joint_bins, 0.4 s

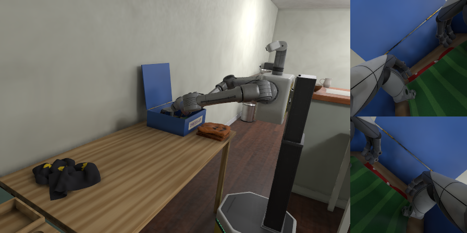R joints 74 39 -98 85 25 -46 95, 785 -95 826, 18 3 -98, 98 12 18, 40, tips 14 23 134, 25 79 135, 6 79 135, -11 79 131. L joints 68 37 -88 85 24 -52 87, 784 80 826, 18 -2 -98, -98 10 -18, 40, tips 14 -23 134, 25 -79 135, 7 -79 135, -11 -79 132. Torso joints 699. Base. Camera -110 1571 1426, 46 -84 -31, -86 -50 7

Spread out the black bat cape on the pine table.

128 127 127 126 126 129 130 98 128 128 128 128 128 128 128 128 128 128 128 128 128 127 128 126 126 129 129 99 128 128 128 128 128 128 128 128 128 128 128 128 128 128 128 128
